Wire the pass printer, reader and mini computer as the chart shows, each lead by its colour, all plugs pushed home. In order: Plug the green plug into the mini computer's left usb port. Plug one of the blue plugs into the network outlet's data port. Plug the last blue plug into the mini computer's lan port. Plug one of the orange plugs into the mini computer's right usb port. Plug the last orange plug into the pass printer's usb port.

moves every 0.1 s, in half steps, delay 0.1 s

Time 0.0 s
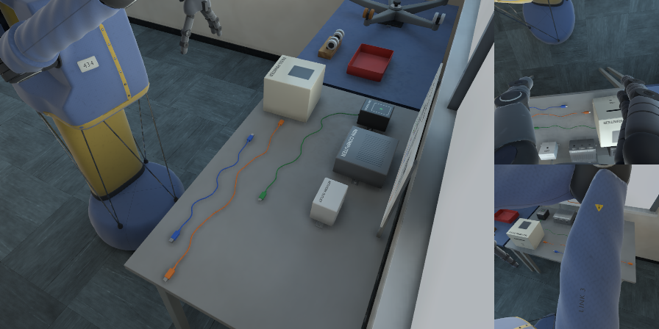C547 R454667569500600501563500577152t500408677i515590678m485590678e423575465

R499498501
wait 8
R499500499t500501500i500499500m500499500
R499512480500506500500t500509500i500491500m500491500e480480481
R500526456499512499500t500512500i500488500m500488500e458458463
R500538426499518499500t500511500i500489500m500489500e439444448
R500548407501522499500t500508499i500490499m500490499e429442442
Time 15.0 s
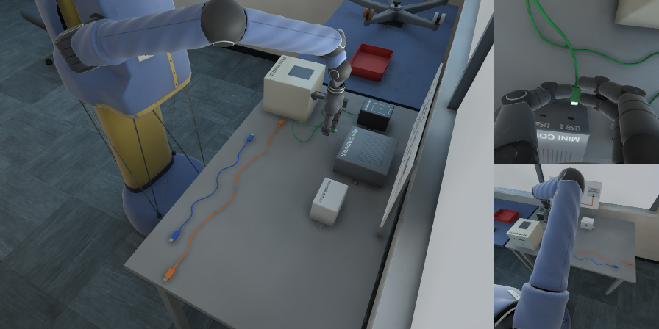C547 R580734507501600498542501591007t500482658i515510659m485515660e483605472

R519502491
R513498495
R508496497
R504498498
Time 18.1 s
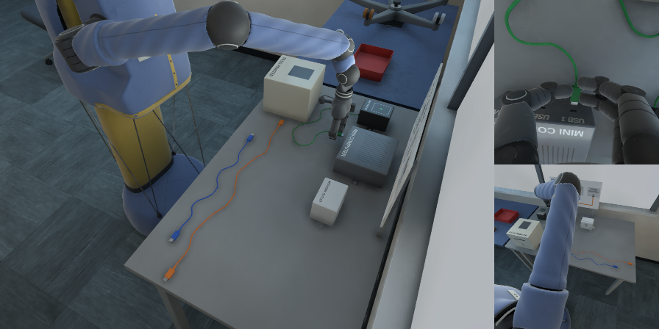C547 R584734504500600499543501590007t500482658i515510659m485515660e485607474

R507498498
R511496497e507522504
R511496497e508530500
R510498495e509528503
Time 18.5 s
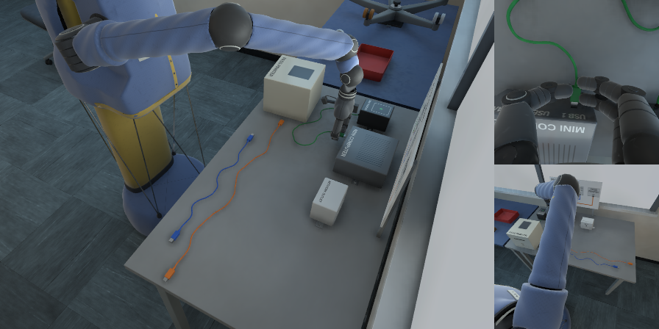C547 R586734503499600499545501590007t500482658i515510659m485515660e486610475

R508498497
R506498500
R503498500
hold
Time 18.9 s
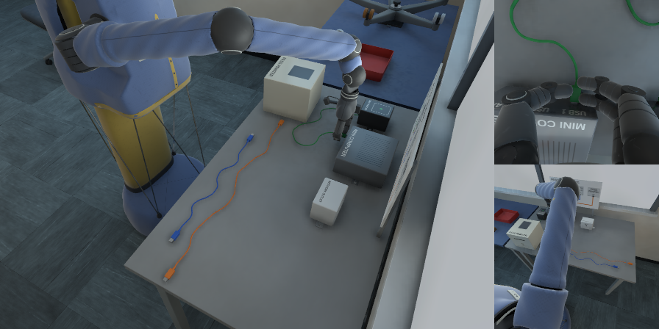C547 R588734503499600499544501590007t500482658i515510660m485515660e487612476

hold
R503498500
R504498498
R508498497500500497500t500513493i500490495
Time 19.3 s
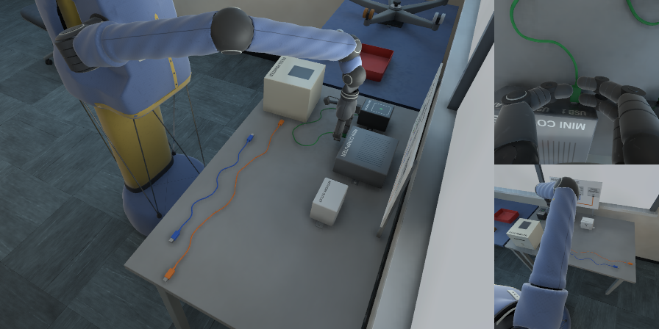C547 R588734503499600499544501590007t500482658i515510660m485515660e487612476

R510498495
R511498494
R511498494
R510498495
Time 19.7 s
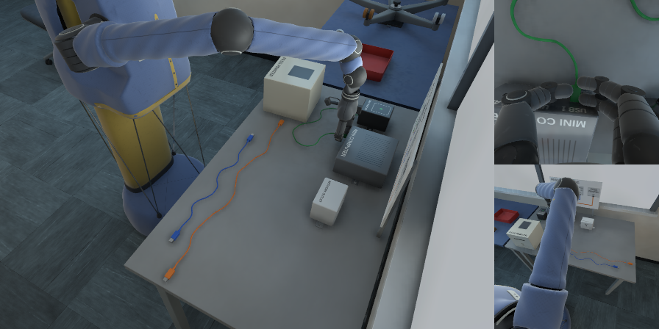C547 R589735502501600499544501590007t500482658i515510660m485515660e487613476

R511498494
R511498494
R500498503
R499498501
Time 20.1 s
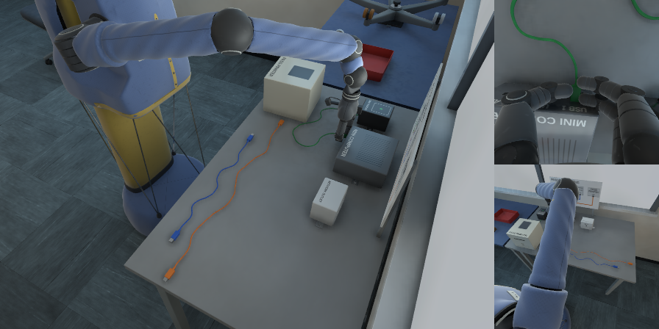C547 R589734502501600499544501590007t500482658i515510660m485515660e487613476

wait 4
R499498501
R497498503
hold
hold
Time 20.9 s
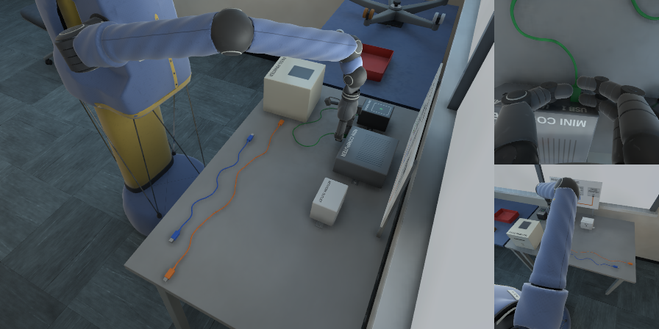C547 R589734502501600499544501590007t500482658i515510660m485515660e487612475

R496498502
R494498503
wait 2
R497500503
R499500501
R500498500
R503498500
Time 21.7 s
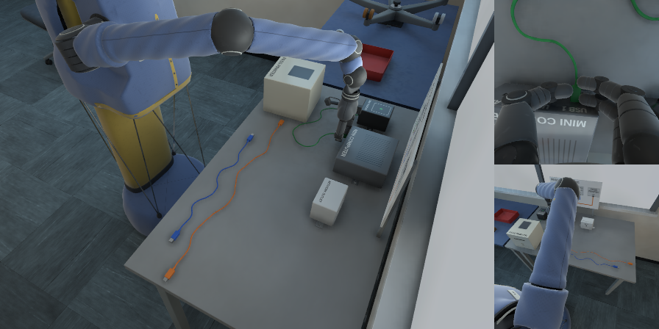C547 R589734502501600499544501590007t500483658i515510660m485515660e487612475

R504498498
hold
hold
Rt500511494i500492495m500490495
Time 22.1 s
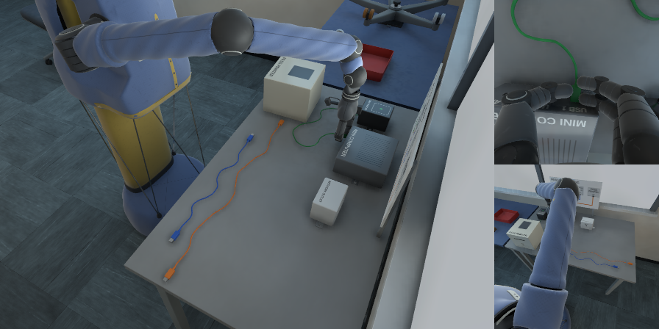C547 R589734502501600499544501590007t500483658i515510660m485515660e487613476

R501496499t500504498i500501498m500498498
R500492500t500495501i500510499m500506500
R499486501t500491502m500509500
R492470506t500490502i500513501m500509500
R485456508t500495499i500508501m500506500
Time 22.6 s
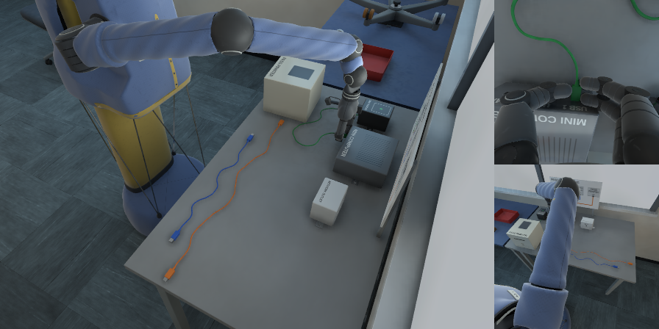C547 R589733502501600499544501590016t500479659i515516659m485519660e487612475

R483458503t500499499m500502500
R481472496500504500500t500501499
R458480477500510500500
R431480457501518501500e459476424
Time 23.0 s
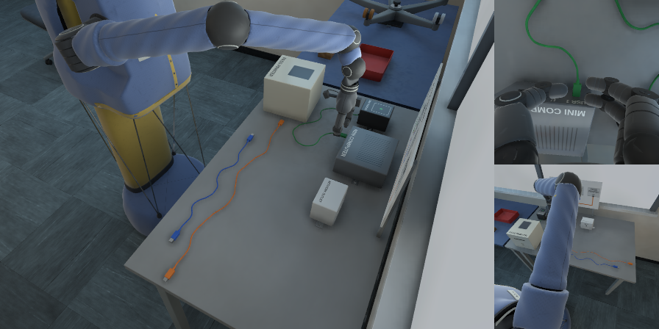C547 R585726502501600498546501589028t500474659i515524660m485525660e482606469

R407480438501526501500e443476397
R396486427500530500500e434484386
R393496422500532500500e427494382
R393500422501532501500e423498389
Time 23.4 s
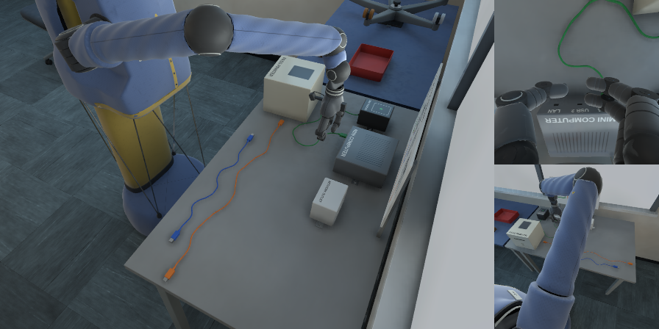C547 R566723489502600498562500579027t500474659i515524660m485525660e467600446

R394502423503532503500e421502397
R394502423501532501500e417504401
R393502422501532501500e413506405
R394502423501532501500e411510411
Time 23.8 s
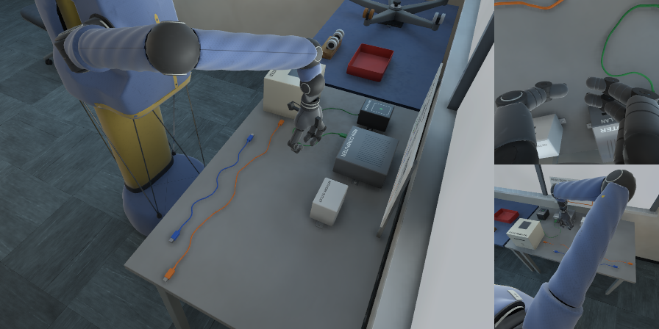C547 R543724473502600499578499562027t500474659i515524660m485524660e449600425

R395500422501532501500e407506418
R395500422499532501500
R394500423500532503500
R394502423501532501500e396516430
